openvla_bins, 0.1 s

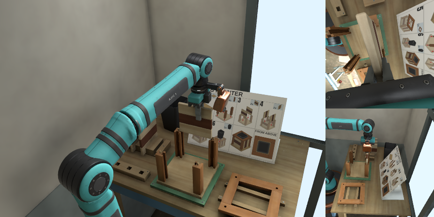R 150 30 1187, 9 84 54, 48 -51 72, 13. Camera 958, -8 -84 -54

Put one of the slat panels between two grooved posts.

128 130 129 128 128 128 0
